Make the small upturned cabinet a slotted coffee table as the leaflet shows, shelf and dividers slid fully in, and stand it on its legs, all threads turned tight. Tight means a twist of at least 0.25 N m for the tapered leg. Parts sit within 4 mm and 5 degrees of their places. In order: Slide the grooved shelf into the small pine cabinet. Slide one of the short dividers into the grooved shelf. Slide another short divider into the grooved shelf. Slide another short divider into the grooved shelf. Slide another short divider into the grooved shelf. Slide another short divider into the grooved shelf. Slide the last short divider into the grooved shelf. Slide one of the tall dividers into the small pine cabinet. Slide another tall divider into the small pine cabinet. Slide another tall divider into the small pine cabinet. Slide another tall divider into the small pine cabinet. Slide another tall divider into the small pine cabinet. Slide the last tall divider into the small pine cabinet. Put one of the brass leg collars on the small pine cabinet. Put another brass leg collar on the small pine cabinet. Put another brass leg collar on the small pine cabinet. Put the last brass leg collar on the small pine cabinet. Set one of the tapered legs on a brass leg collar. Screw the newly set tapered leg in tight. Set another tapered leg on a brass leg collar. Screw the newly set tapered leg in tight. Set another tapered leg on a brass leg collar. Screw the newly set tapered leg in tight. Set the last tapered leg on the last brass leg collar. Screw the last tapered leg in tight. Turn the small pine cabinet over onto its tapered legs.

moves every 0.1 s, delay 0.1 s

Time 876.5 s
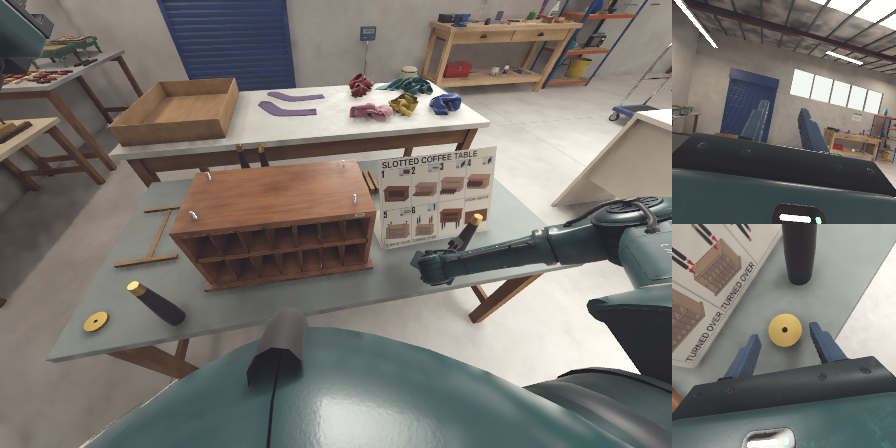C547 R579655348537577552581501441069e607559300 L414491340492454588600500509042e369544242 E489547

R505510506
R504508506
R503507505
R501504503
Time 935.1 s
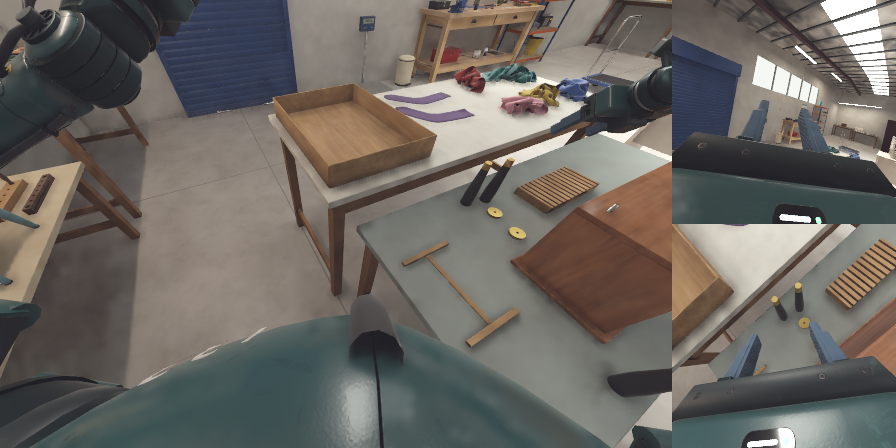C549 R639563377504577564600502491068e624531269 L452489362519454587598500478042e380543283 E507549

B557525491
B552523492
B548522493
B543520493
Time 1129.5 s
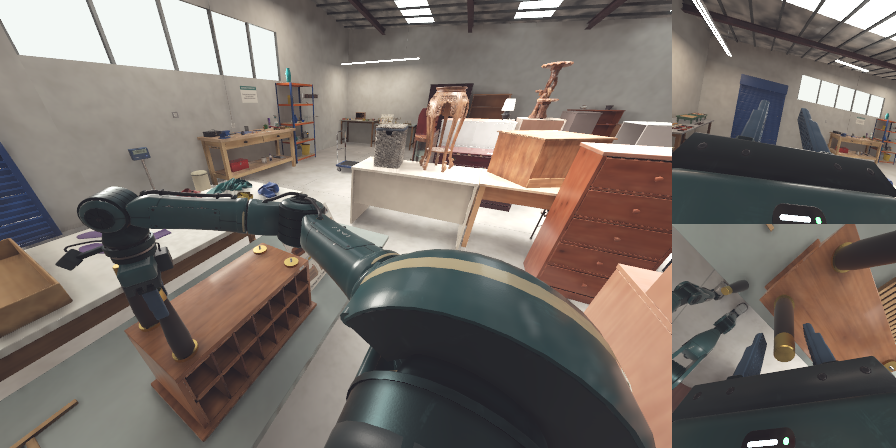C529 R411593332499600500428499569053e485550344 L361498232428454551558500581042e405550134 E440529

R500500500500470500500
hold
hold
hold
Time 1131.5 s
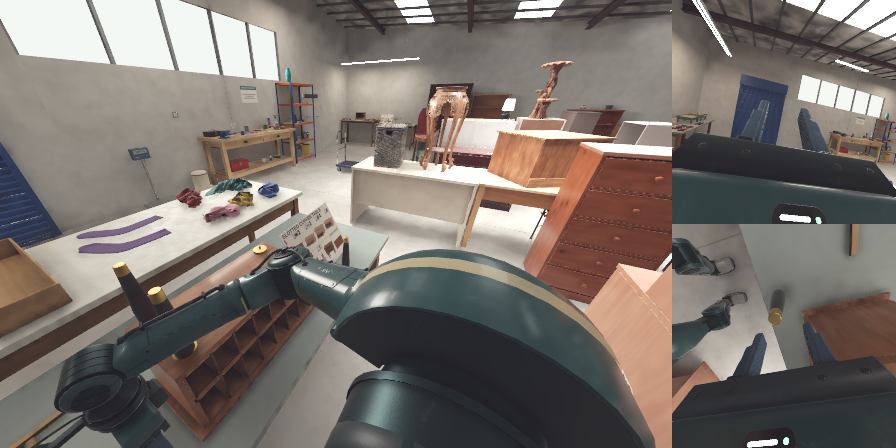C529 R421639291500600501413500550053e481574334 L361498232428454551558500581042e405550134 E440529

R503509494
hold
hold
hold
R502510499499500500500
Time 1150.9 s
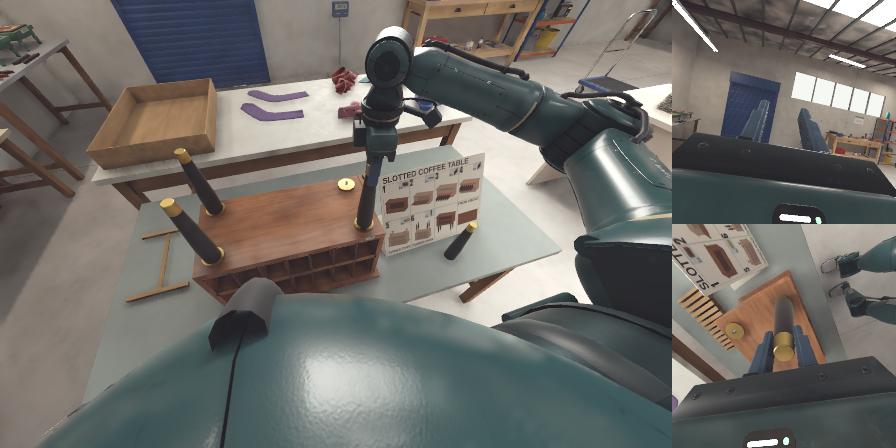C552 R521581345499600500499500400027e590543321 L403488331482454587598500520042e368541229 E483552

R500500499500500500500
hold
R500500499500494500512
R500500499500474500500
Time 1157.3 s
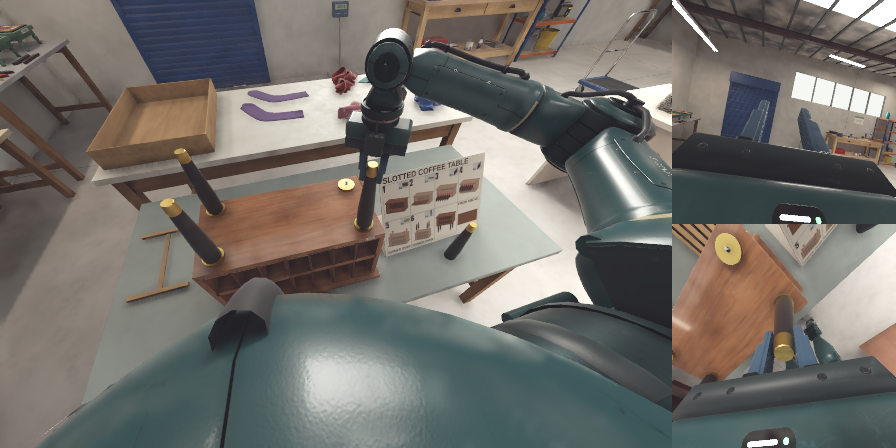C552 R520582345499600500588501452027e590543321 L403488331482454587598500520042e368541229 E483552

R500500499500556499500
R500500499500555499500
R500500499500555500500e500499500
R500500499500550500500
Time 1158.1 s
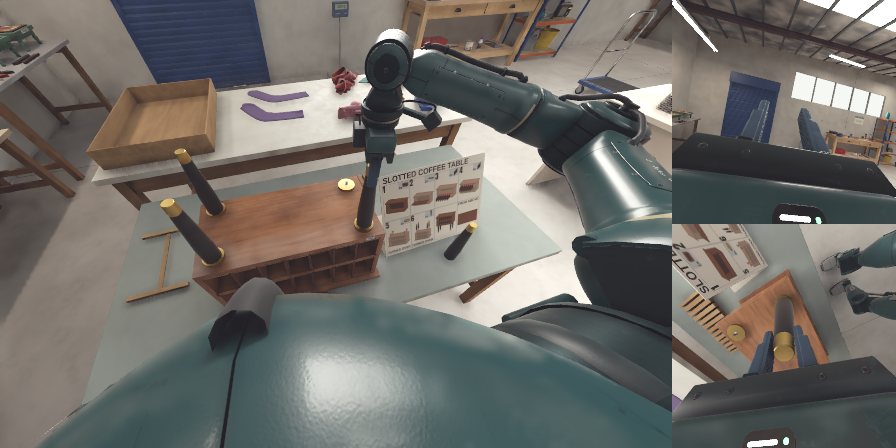C552 R520582345499600500497500400027e590544321 L403488331482454587598500520042e368541229 E483552

hold
R500500499500494500511
R500500499500474500500
R500500500500455500500
R500500501500446500500
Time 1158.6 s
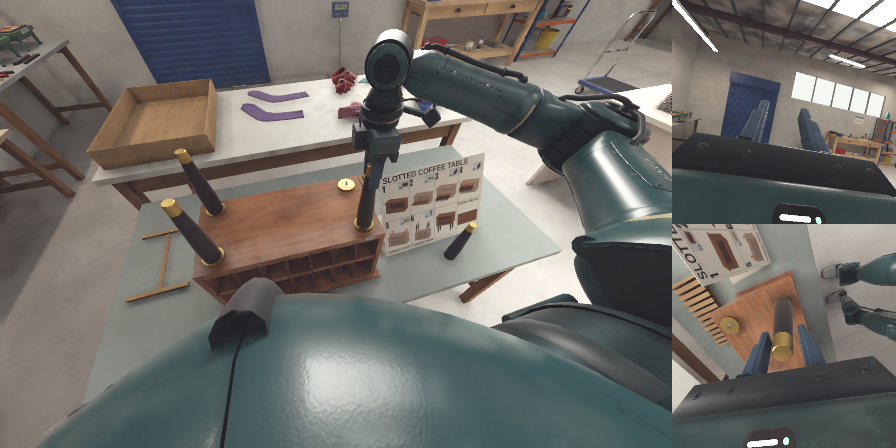C552 R520582345499600500532500405038e590544321 L403488331482454587598500520042e368541229 E483552

R500500500500445500500e501496500
R500500500500445500500
R500499500499445500500
R500500501499445500500
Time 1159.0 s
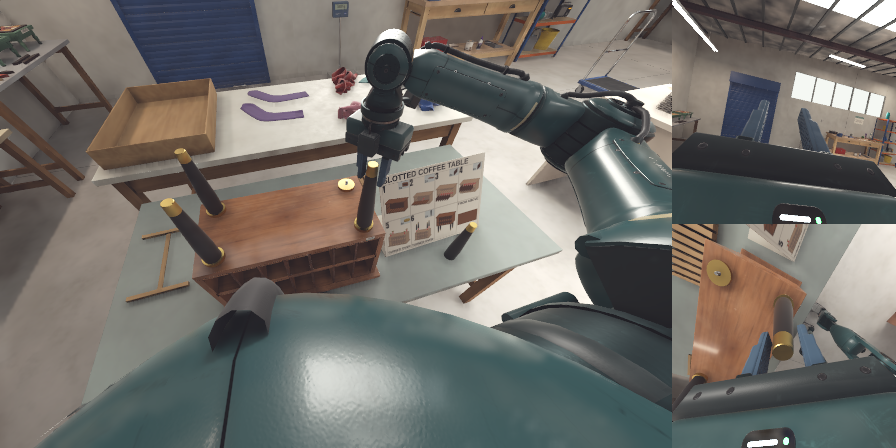C552 R520582345499600500592501460038e590543321 L403488331482454587598500520042e368541229 E483552

R500500500500445500500
R500500500500445500500
R500500500500445500500e501496500
R500500500500445500500
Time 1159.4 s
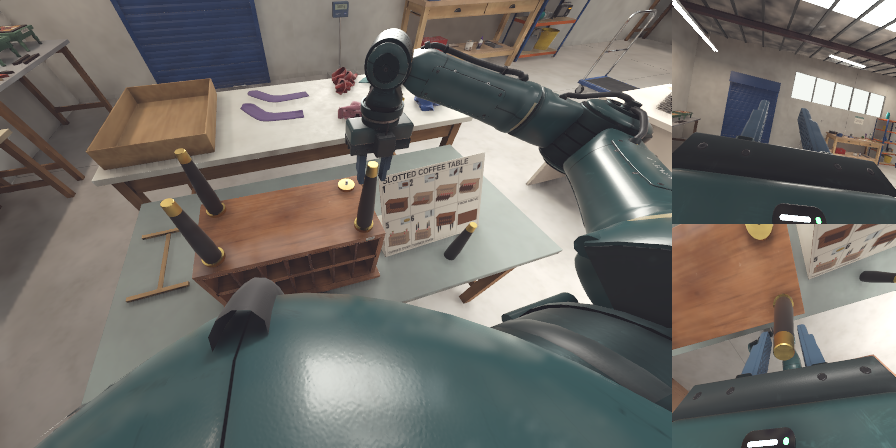C552 R520582345499600500592501540038e590543321 L403488331482454587598500520042e368541229 E483552

R500500500500444500500
R500500500500445500500
R500500500500445500500
R500500500500445500500
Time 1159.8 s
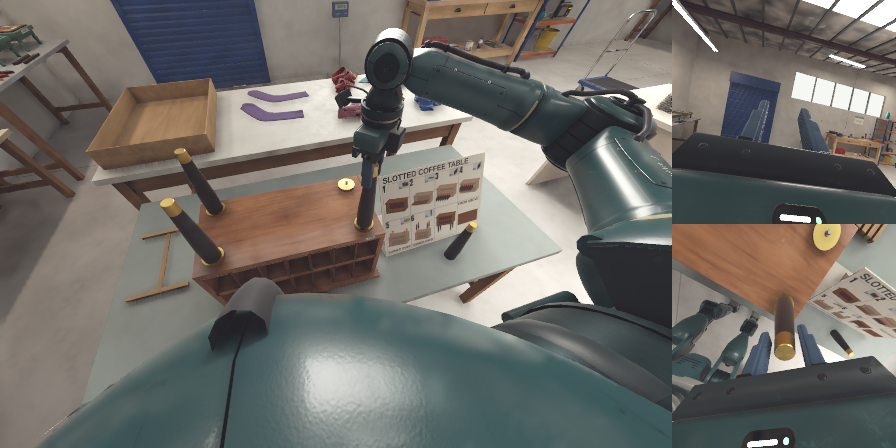C552 R520582345499600500532500595038e590543321 L403488331482454587598500520042e368541229 E483552

R500500500499445500500e501495500
R500500500499445500500
R500500500500445500500
R500500500500445500500
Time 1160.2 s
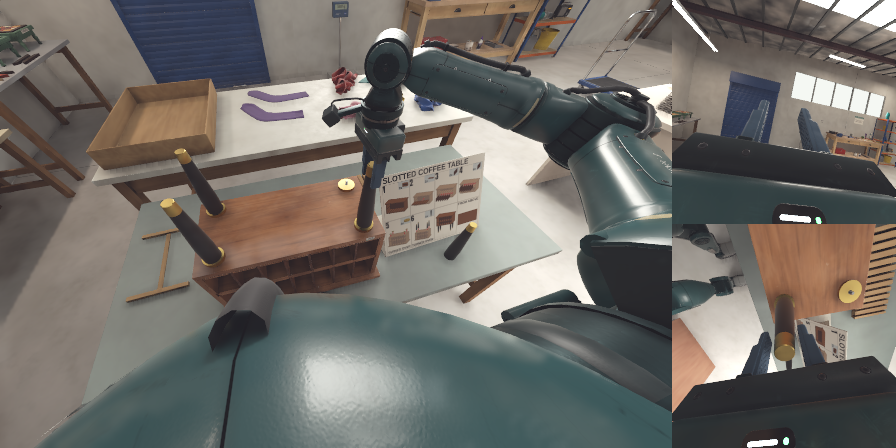C552 R520582345499600500452500588038e590542321 L403488331482454587598500520042e368541229 E483552

R500500500500445500500
R500500500500445500500
R500500500500445500500
R500500500500445500500e501496500
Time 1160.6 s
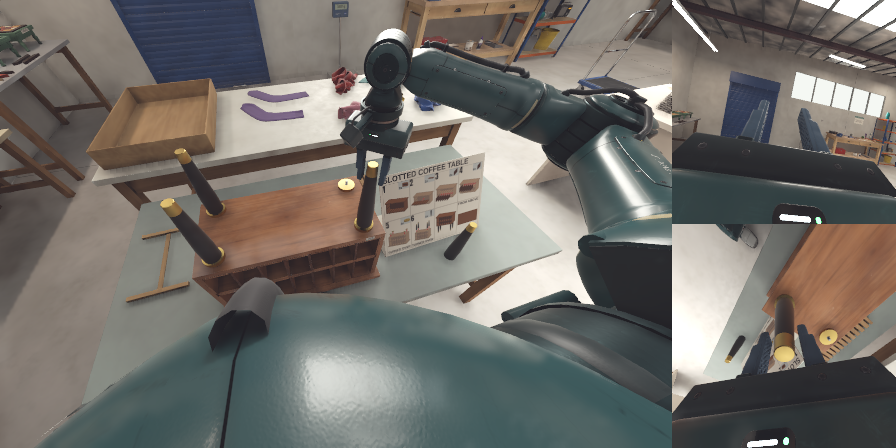C552 R520582345500600500403500524038e590542321 L403488331482454587598500520042e368541229 E483552

R500500500500445500500
R500499500500444500500
R500500500499445500500
R500500500499445500500
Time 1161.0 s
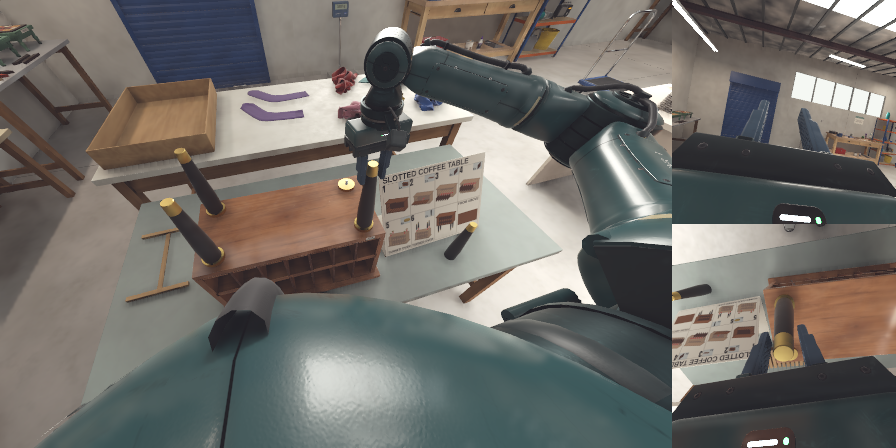C552 R520582345500600500417500444038e590541321 L403488331482454587598500520042e368541229 E483552

R500500500500450500500
R500500500500470500500
R500500500500490500500
hold
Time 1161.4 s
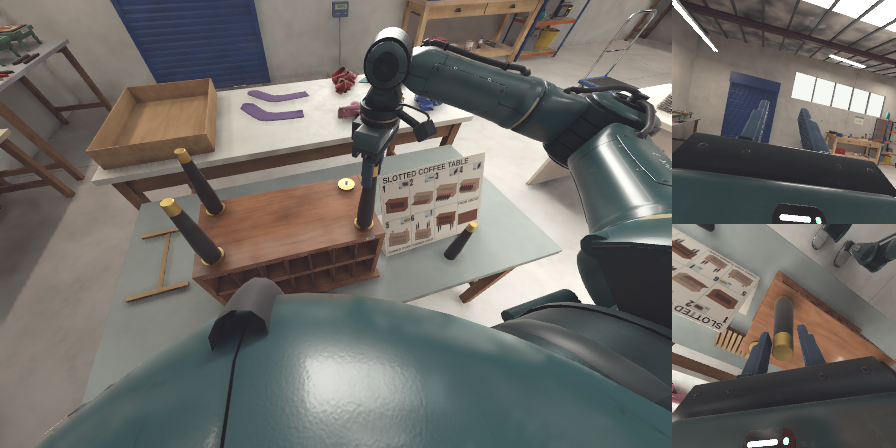C552 R520582345500600500452500412038e590541321 L403488331482454587598500520042e368541229 E483552

hold
R500500500500501500463
hold
hold
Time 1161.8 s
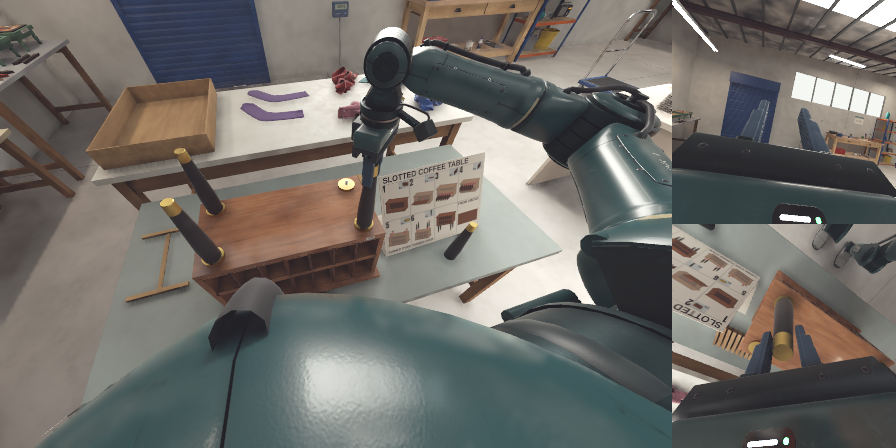C552 R520582345500600500451500413027e590541321 L403488331482454587598500520042e368541229 E483552

hold
R500500499500505500500
R500500499500525500500e500497500
R500501499500545500500
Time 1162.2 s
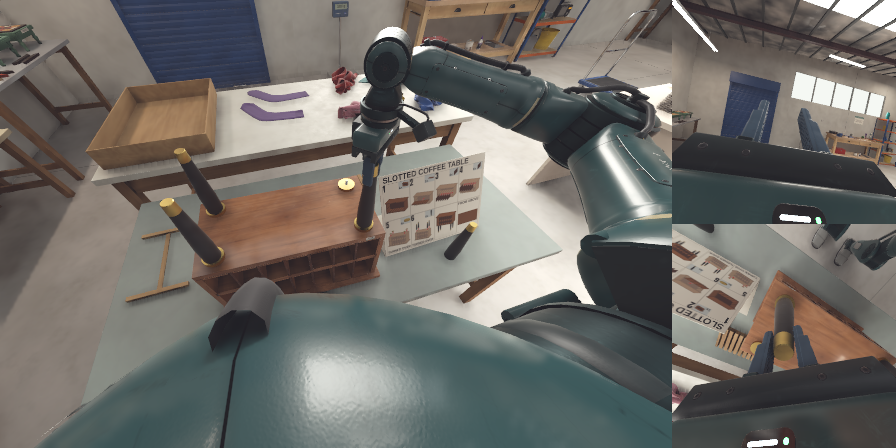C552 R520582345500600500438500421027e590541321 L403488331482454587598500520042e368541229 E483552

R500501499500554501500
R500501499500556500500
R500501499500555500500
R500500499500556500500e500499500
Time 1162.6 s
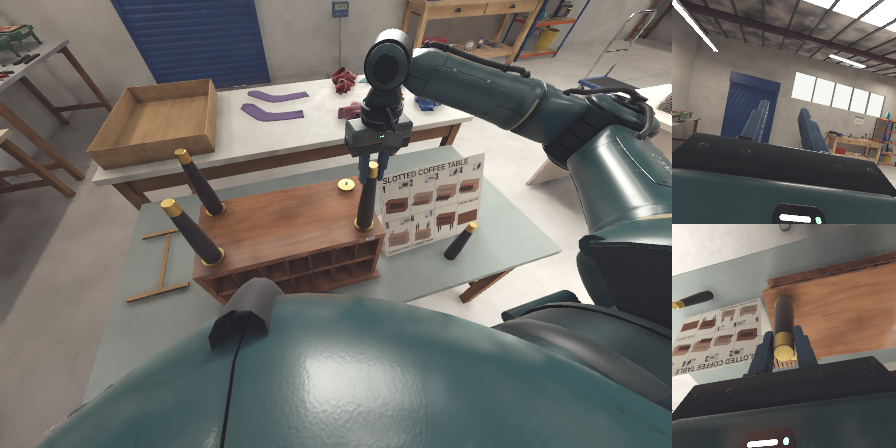C552 R520582345500600500400500490027e590542321 L403488331482454587598500520042e368541229 E483552

R500500499500556500500
R500500499500556500500
R500500499500556500500
R500501499500555500500e500500500
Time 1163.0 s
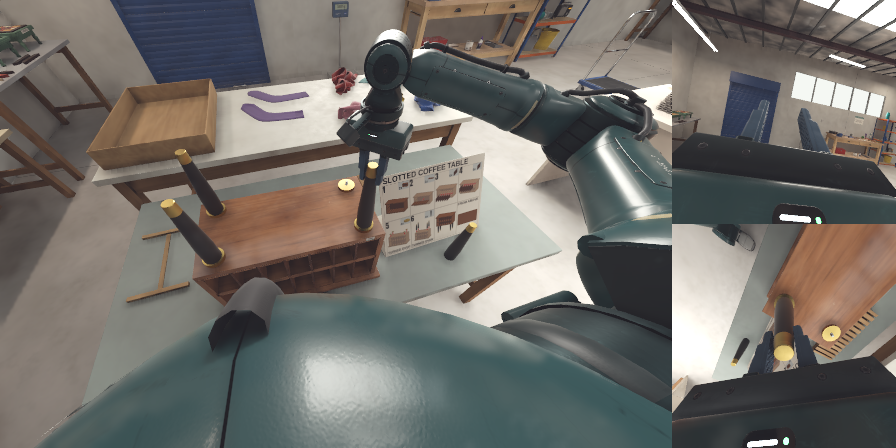C552 R520582345499600500426500567027e590542321 L403488331482454587598500520042e368541229 E483552

R500501499500555500500
R500501499500555500500
R500501499501556500500
R500501499501556500500e500499500
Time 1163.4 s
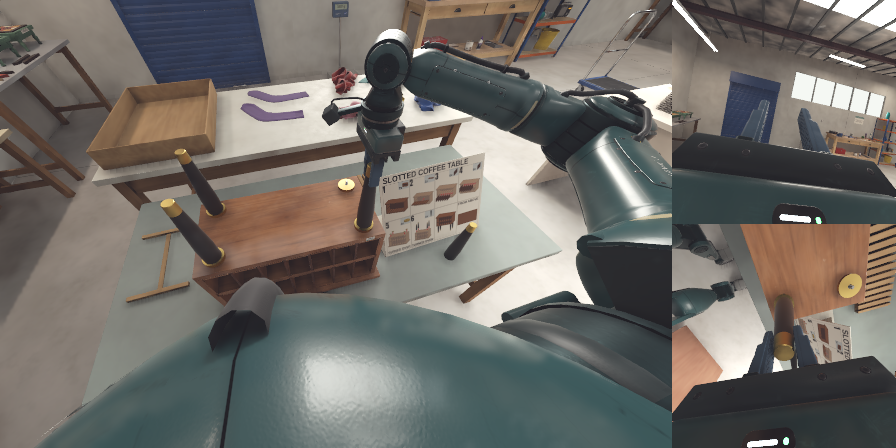C552 R520582345499600500500500600027e590543321 L403488331482454587598500520042e368541229 E483552

R500501499500555500500
R500501499500555500500
R500501499500555499500
R500500499500556499500
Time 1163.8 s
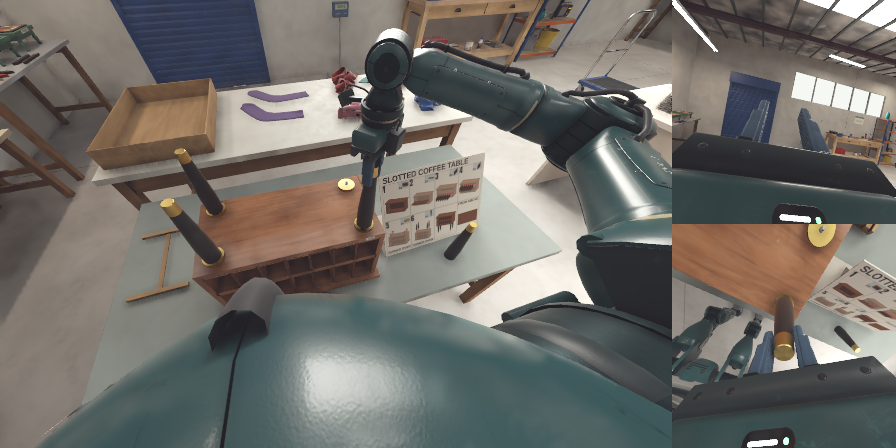C552 R520582345499600500573501568027e590543321 L403488331482454587598500520042e368541229 E483552

R500500499501555499500e501498500
R500500499501555499500
R500501499500556499500
R500501499500556500500
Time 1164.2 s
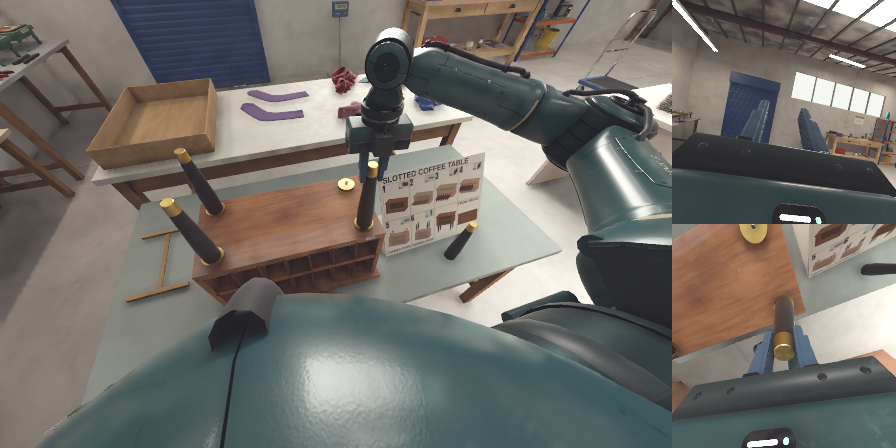C552 R520582345499600500600501492027e590543321 L403488331482454587598500520042e368541229 E483552

R500501499500555500500
R500501499500555500500
R500501499500555500500e500499500
R500501499500555500500
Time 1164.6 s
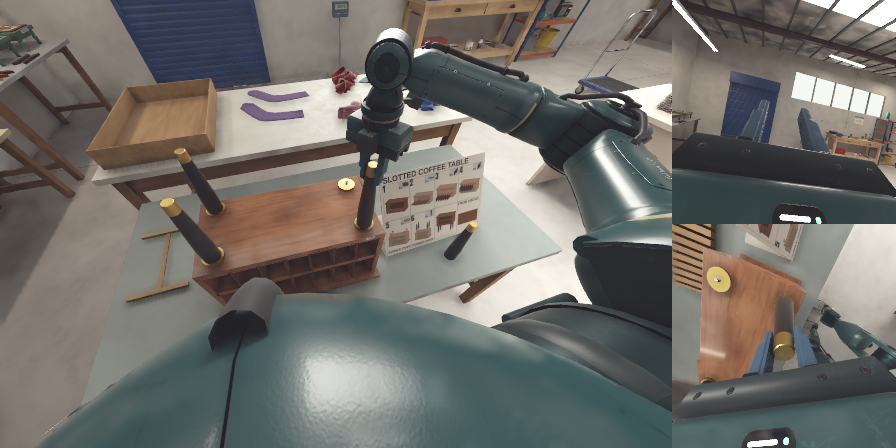C552 R520582345499600500562501421027e590543321 L403488331482454587598500520042e368541229 E483552

R500501499500555500500
R500501499500551500500
R500501499500531500500
hold
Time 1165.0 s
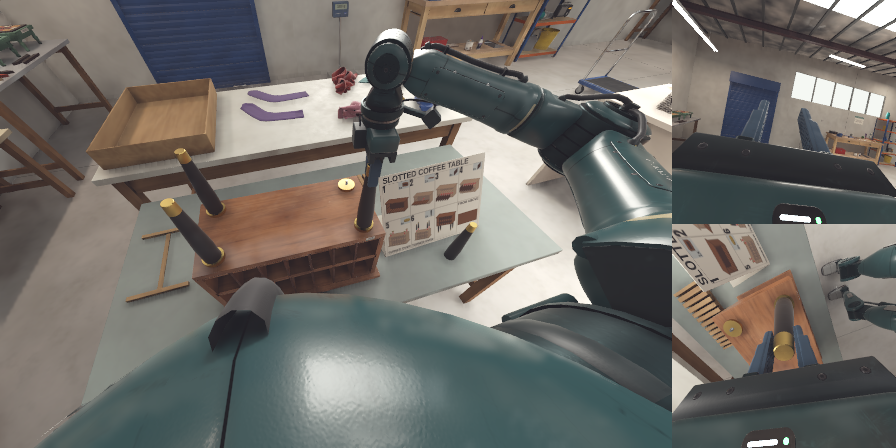C552 R520582345499600500499500400027e590544321 L403488331482454587598500520042e368541229 E483552

hold
R500500499500496500512
R500500499500477500500
R500500500500456500500
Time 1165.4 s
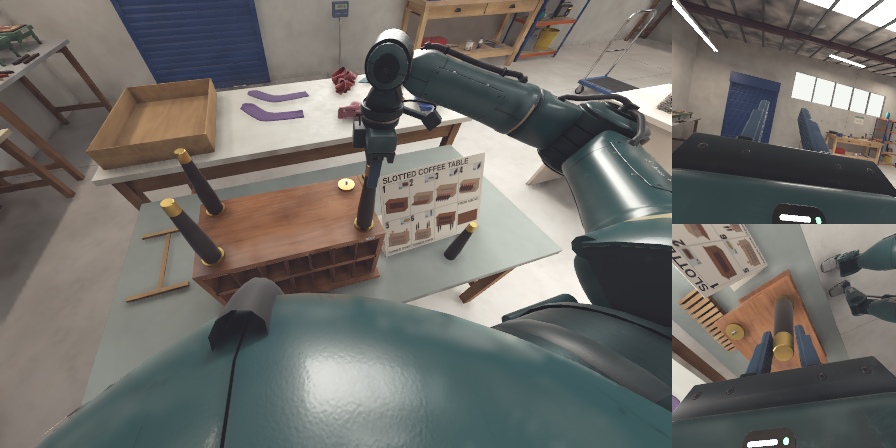C552 R520582345499600500512500401039e590544321 L403488331482454587598500520042e368541229 E483552

R500501500500446500500e501495500
R500500500500445500500
R500499500500445500500
R500500500500445500500
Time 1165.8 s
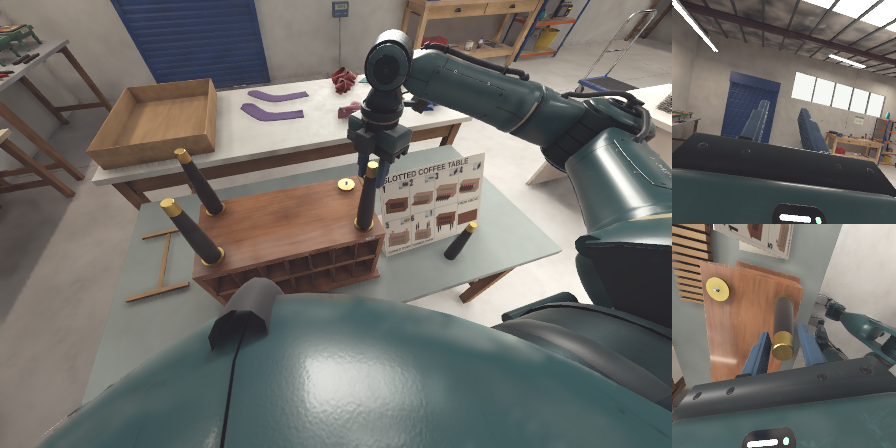C552 R520582345499600500580501441039e590543321 L403488331482454587598500520042e368541229 E483552

R500501501499445500500
R500500501499445500500
R500500500500445500500
R500500500500445500500e501496500
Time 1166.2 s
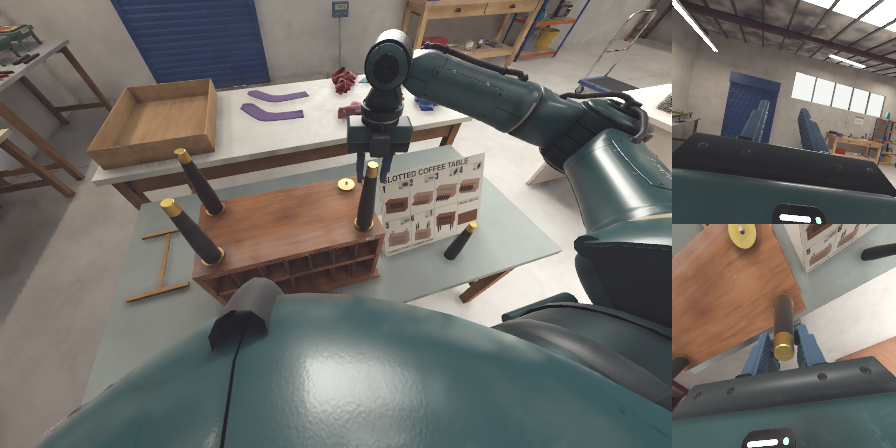C552 R520582345499600500598501519039e590543321 L403488331482454587598500520042e368541229 E483552

R500500500500445500500
R500499500500445500500
R500500500500446500500
R500500500500445500500
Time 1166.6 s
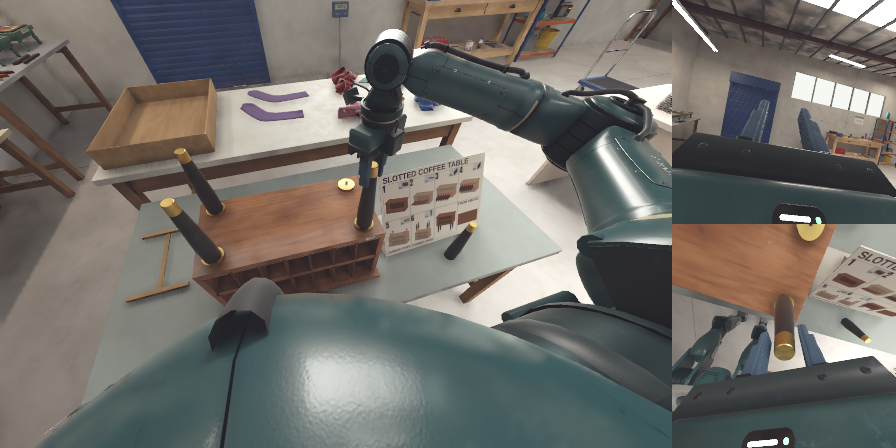C552 R520582345499600500553500585039e590542321 L403488331482454587598500520042e368541229 E483552

R500500500500445500500
R500500500500445500500e500498500
R500500500500445500500
R500500500500445500500
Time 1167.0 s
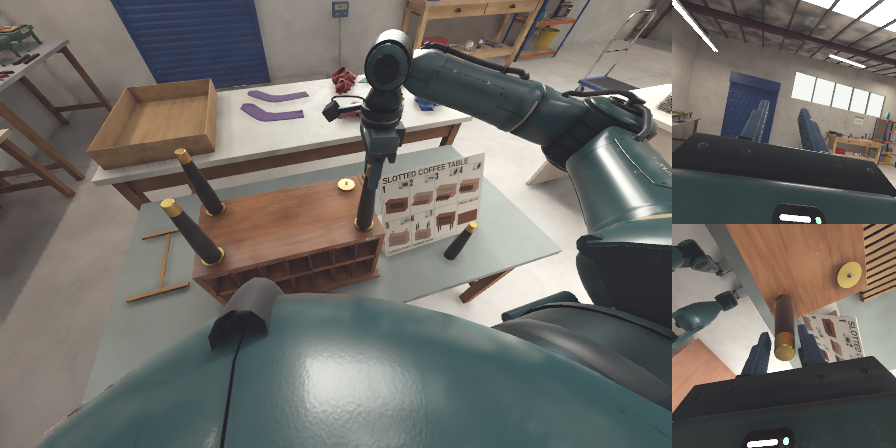C552 R520582345499600500473500596039e590542321 L403488331482454587598500520042e368541229 E483552

R500501500500444500500
R500500500500445500500e501496500
R500500500500445500500
R500500500500445500500
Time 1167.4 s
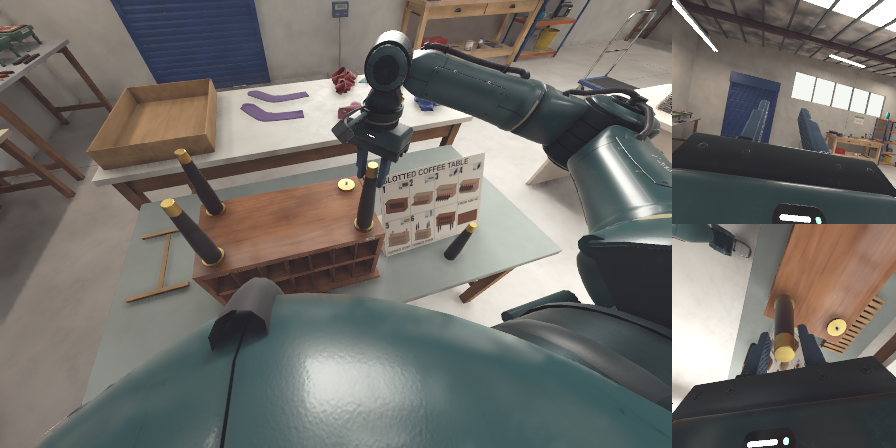C552 R520582345499600500411499545039e590542321 L403488331482454587598500520042e368541229 E483552

R500500500500445500500
R500500500500445500500
R500500500500445500500
R500500500500445500500e501496500
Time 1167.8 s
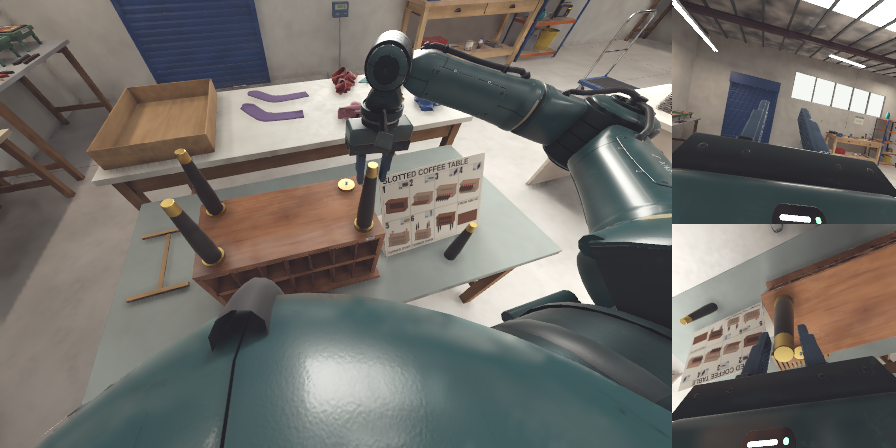C552 R520582345499600500406499465039e590542321 L403488331482454587598500520042e368541229 E483552

R500500500500445500500
R500500500500448500500
R500500500499468500500
R500500500500489500500
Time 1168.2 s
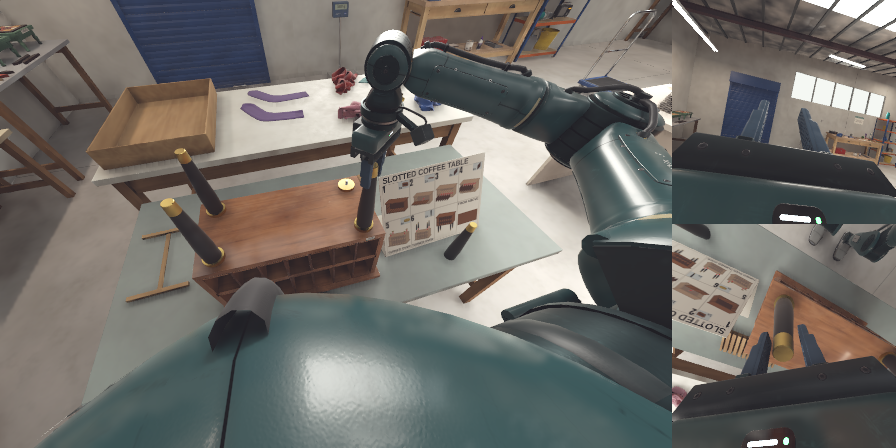C552 R520582345499600500450500413039e590541321 L403488331482454587598500520042e368541229 E483552

hold
R500500500500500500500
hold
hold
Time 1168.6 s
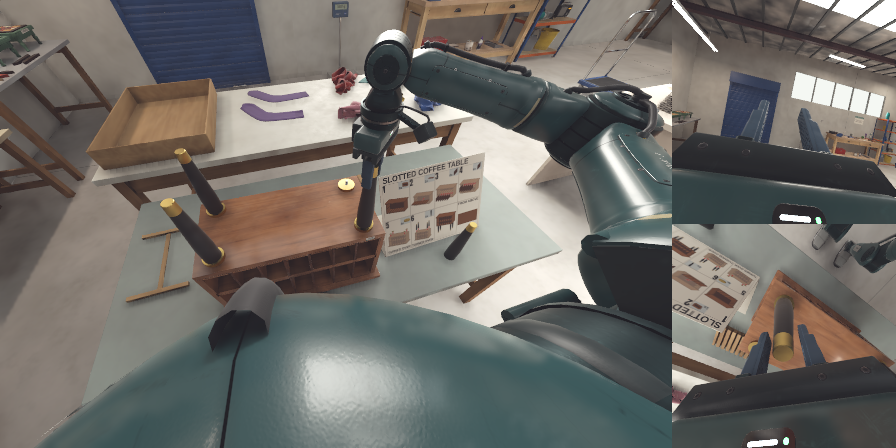C552 R520582345499600500452500413039e590541321 L403488331482454587598500520042e368541229 E483552

R500500500500500500462
hold
hold
hold
hold
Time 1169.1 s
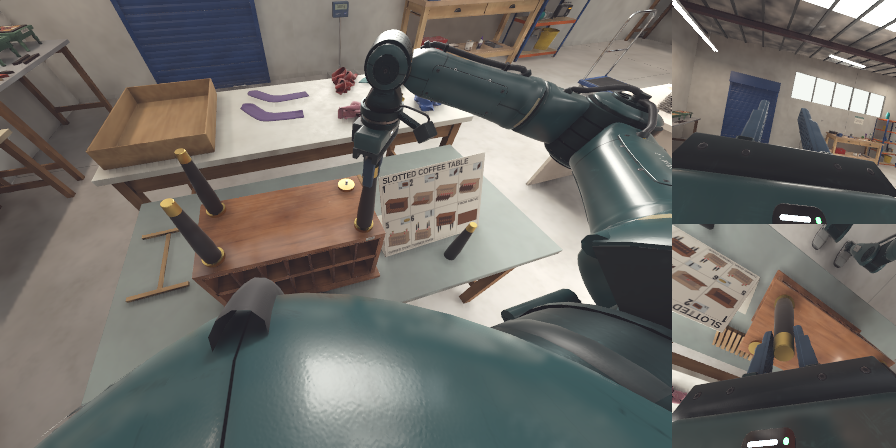C552 R520582345499600500452500413027e590541321 L403488331482454587598500520042e368541229 E483552

hold
R500500499500504500500
R500500499500523500500
R500500499500544500500
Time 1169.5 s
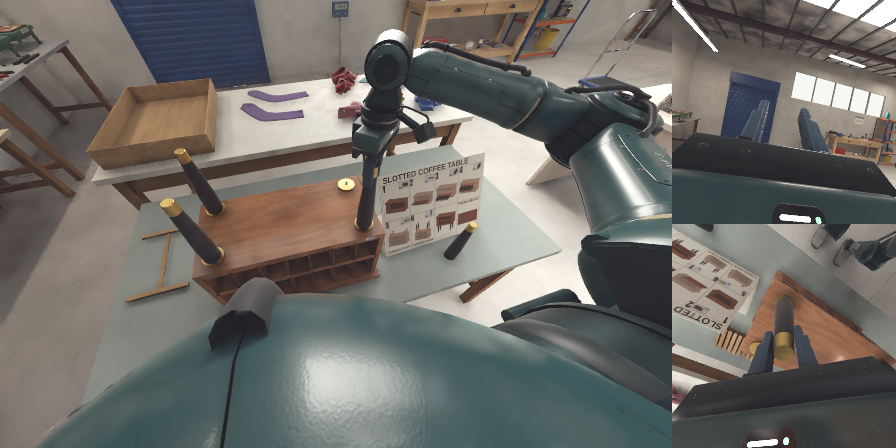C552 R520582345499600500440500420027e590541321 L403488331482454587598500520042e368541229 E483552

R500500499500554500500
R500500499500555500500e500499500
R500500499500556500500
R500500499500556500500
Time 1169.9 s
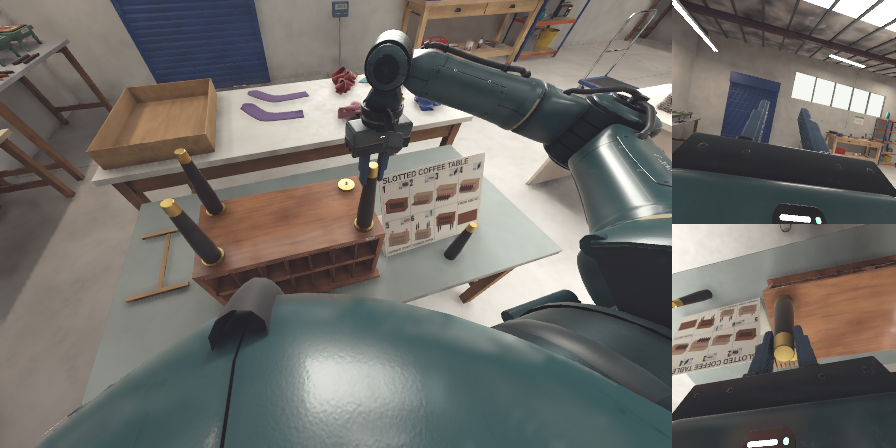C552 R520582345499600500401499489027e590542321 L403488331482454587598500520042e368541229 E483552

R500500499500556500500
R500500499500555500500
R500500499500555499500e501498500
R500500499500555499500
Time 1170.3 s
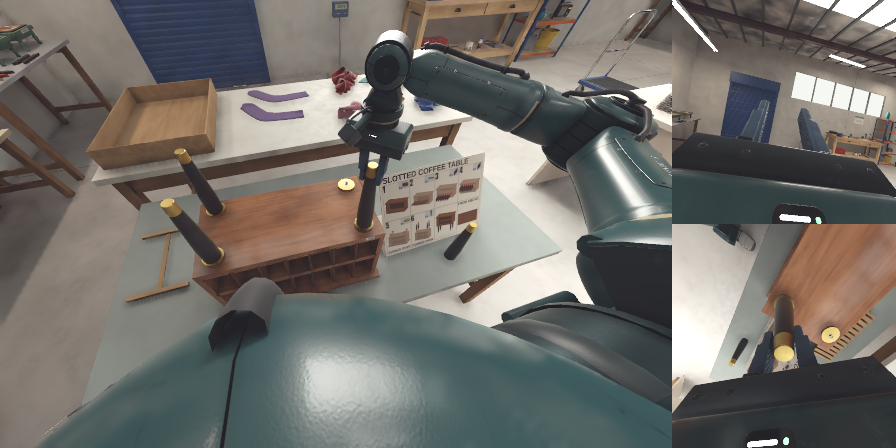C552 R520582345499600500425499566027e590542321 L403488331482454587598500520042e368541229 E483552

R500500499500556500500
R500500499500556500500
R500500499500555500500
R500500499500555500500
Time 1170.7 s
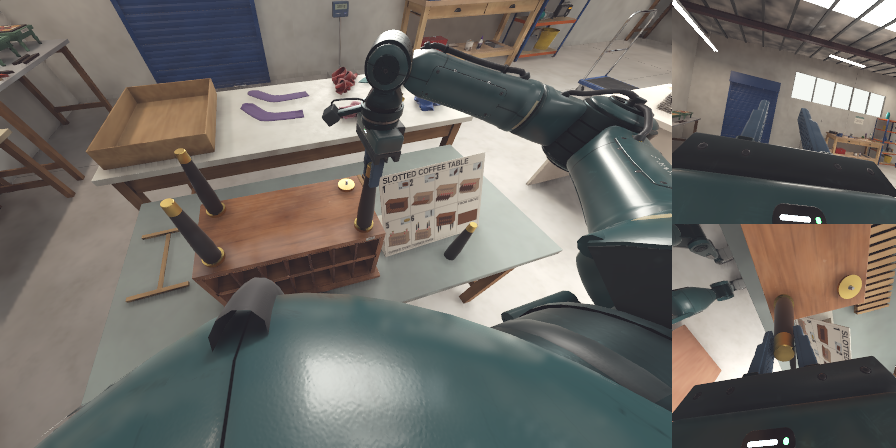C552 R520582345499600500498500600027e590543321 L403488331482454587598500520042e368541229 E483552

R500500499500555500500e500498500
R500500499500555499500
R500500499500555499500
R500500499500555500500
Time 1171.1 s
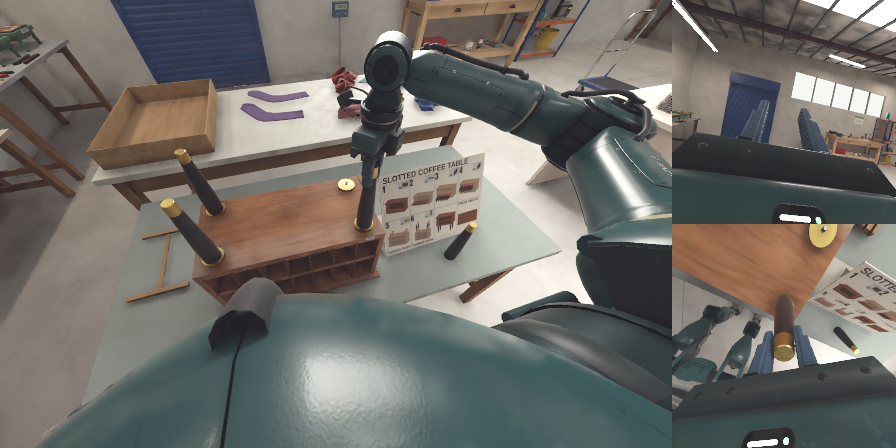C552 R520583345499600500572501570027e590543321 L403488331482454587598500520042e368541229 E483552

R500500499501556500500
R500500499500555499500
R500500499500555499500e501499500
R500500499500556499500
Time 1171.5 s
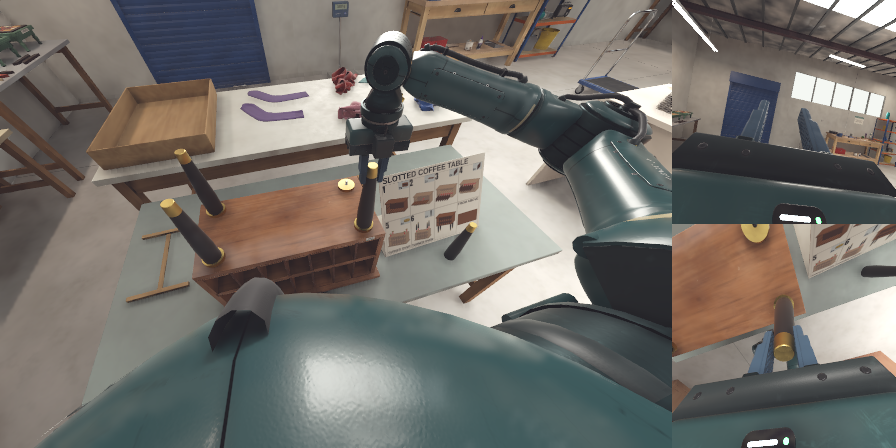C552 R520583345499600500600501494027e590543321 L403488331482454587598500520042e368541229 E483552

R500500499500555499500
R500500499500555499500
R500500499500555499500
R500500499500556500500e500499500
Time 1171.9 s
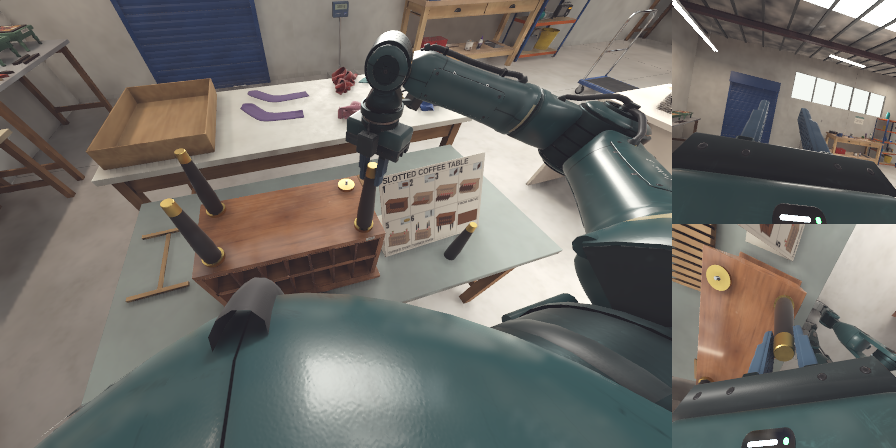C552 R520583345499600500563501423027e590544321 L403488331482454587598500520042e368541229 E483552

R500500499500556500500
R500500499500551500500
R500500499500532500500
hold
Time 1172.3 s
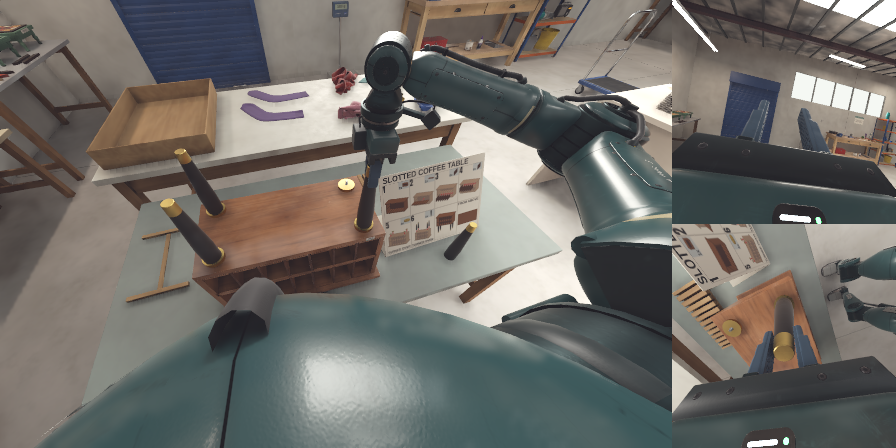C552 R520583345499600500499500400027e590544321 L403488331482454587598500520042e368541229 E483552

R500500499500502500500
hold
hold
R500500499500476500511
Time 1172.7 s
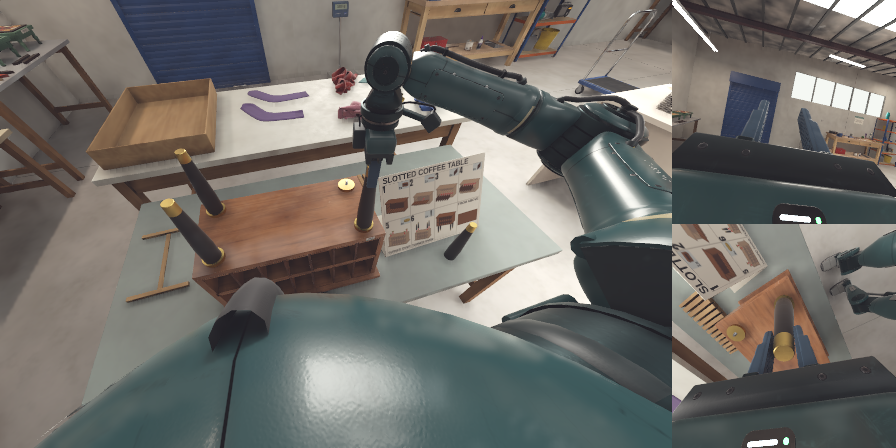C552 R520583345499600500497500400027e590544321 L403488331482454587598500520042e368541229 E483552

R500500499500453500500
R500500499500445500500e501496500
R500500500500445500500
R500500501500445500500
